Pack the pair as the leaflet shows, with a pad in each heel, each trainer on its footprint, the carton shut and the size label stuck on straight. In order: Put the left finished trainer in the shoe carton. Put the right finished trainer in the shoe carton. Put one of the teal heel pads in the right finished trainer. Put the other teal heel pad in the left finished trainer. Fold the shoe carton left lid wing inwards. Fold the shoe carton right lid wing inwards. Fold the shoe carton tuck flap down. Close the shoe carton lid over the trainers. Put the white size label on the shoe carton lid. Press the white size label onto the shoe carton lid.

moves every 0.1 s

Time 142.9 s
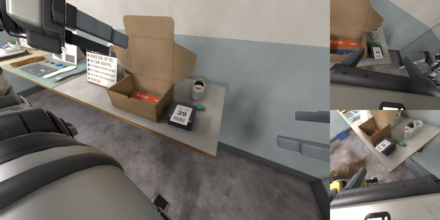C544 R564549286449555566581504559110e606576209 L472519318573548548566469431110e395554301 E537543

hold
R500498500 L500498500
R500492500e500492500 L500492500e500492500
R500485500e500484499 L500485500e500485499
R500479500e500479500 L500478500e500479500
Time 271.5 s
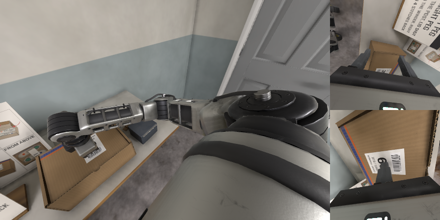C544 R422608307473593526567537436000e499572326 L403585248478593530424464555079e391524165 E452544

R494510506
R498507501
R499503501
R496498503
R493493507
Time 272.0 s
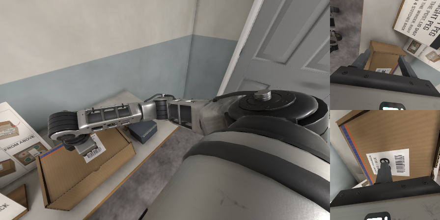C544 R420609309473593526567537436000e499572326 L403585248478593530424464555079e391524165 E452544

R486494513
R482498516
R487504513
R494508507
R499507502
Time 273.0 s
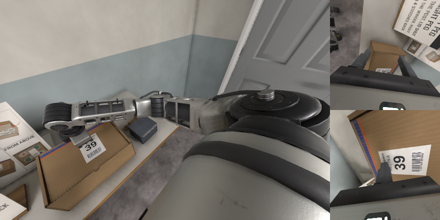C544 R414607315473593526567537436000e495569325 L403585248478593530424464555079e391524165 E452544

hold
hold
R503489498 L500500500500500500527
R507476495500500500522
R519470492499500501500
R534470491498500501540
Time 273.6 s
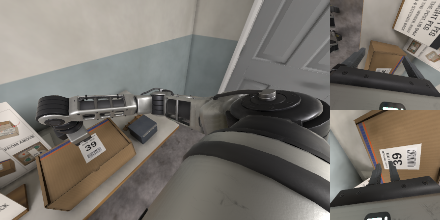C544 R416601313472593526567538436022e497567327 L403585248478593530424464555106e391524165 E452544

R547474491497500502536e530494521
R554479490497501503539e538483528
R556482490496501502500e540475528
R553483490496500501517e539477523
R541487492497500501500e530484514
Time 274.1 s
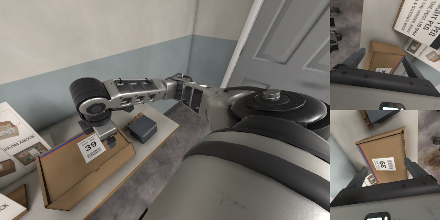C544 R445587307468592520564537433106e516558340 L403585248478593530424464555106e391524165 E452544

R528492495e520487509
R514496497e510489506
R505499499499500500500e505491503
hold
hold
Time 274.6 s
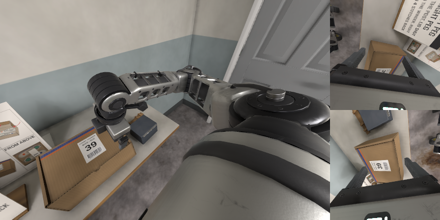C544 R453584306467592519564537432106e522553343 L403585248478593530424464555106e391524165 E452544

hold
hold
hold
hold
hold
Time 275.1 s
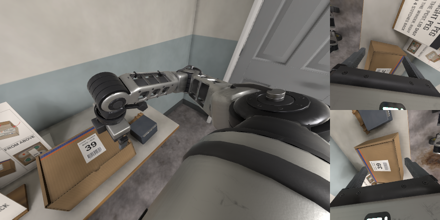C544 R453585306467593519564536432106e522553343 L403585248478593530424464555106e391524165 E452544

hold
hold
hold
hold
hold
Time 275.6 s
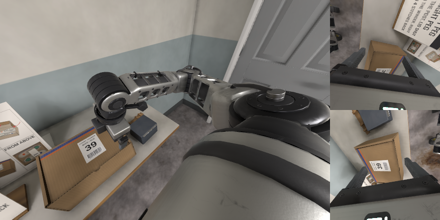C544 R453585306467593519564536432106e522553343 L403585248478593530424464555106e391524165 E452544

done
